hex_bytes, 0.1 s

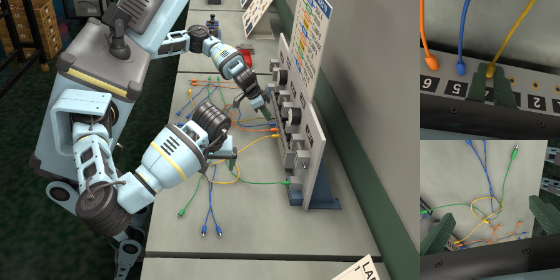R 14 673 771, 0 94 34, -100 0 1, 110. L 265 846 1291, 55 84 -2, 3 0 100, 12. Base. Camera 912, 1 60 80, 100 -2 0

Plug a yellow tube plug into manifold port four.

80080080080080080000D7D280581F800800800FFF800800800
